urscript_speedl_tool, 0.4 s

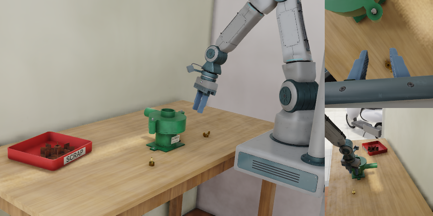R 171 443 1661, -25 96 -9, -34 0 94, 36. Base. Camera 574, 2 26 97, 100 -6 0

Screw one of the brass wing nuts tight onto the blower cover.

speedl(in_tool([-0.151, 0.039, 0.122, 0.02, -0.50, -0.17]), a=5)
rq_move(171)
set_base([0.000, 0.000, 0.000])
